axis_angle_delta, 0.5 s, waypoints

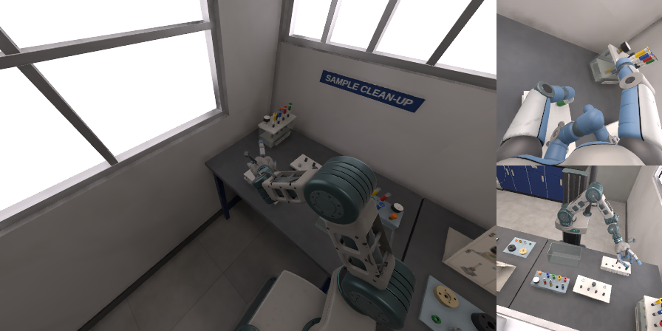R 447 536 127, 61 58 -54, 69 -72 0, 30, tips 0 -25 158, 94 0 158, 0 24 158, 24 0 98. Base. Camera -2 216 733, 49 44 -76, 67 -74 0

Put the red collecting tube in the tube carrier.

position: 7.4 -16.5 2.7; rotation: -0.11 0.07 -0.99 2.1; thumb: 0.0 0.0 0.0; index: -0.1 0.0 -0.1; middle: 0.0 0.0 0.0; ring: 0.0 0.0 0.0
base: 0.0 0.0 0.0
